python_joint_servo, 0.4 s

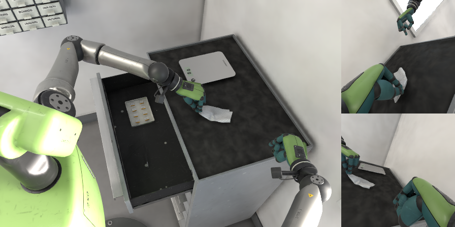R joints 90 20 -106 54 -10 41 115, 690 29 259, -6 56 -83, 46 75 47, 0, tips 21 44 80, 18 48 125, 6 43 74, -10 40 66, -22 38 60. L joints 44 75 -53 119 61 -36 20, 527 275 207, 26 -14 -96, -84 45 -30, 0, tips 15 -41 126, 16 -53 126, 7 -44 63, -10 -42 57, -22 -42 51. Camera 230 -289 1049, 18 56 -81, 95 -30 0
right.servo_j([1.571, 0.346, -1.845, 0.950, -0.174, 0.711, 2.008])
right.gripper.move(0.000)
right.move_thumb(0.021, 0.044, 0.080)
right.move_index(0.018, 0.048, 0.125)
right.move_middle(0.006, 0.043, 0.074)
right.move_ring(-0.010, 0.040, 0.066)
right.move_little(-0.022, 0.038, 0.060)
left.servo_j([0.769, 1.316, -0.919, 2.077, 1.059, -0.629, 0.354])
left.gripper.move(0.000)
left.move_thumb(0.015, -0.041, 0.126)
left.move_index(0.016, -0.053, 0.126)
left.move_middle(0.007, -0.044, 0.063)
left.move_ring(-0.010, -0.042, 0.057)
left.move_little(-0.022, -0.042, 0.051)

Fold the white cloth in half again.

right.servo_j([1.571, 0.345, -1.846, 0.949, -0.174, 0.712, 2.009])
right.move_thumb(0.022, 0.045, 0.081)
right.move_index(0.017, 0.048, 0.125)
left.servo_j([0.602, 1.407, -0.905, 2.111, 0.822, -0.354, 0.534])
left.move_thumb(0.016, -0.057, 0.121)
left.move_index(0.019, -0.037, 0.120)
left.move_ring(-0.011, -0.042, 0.057)
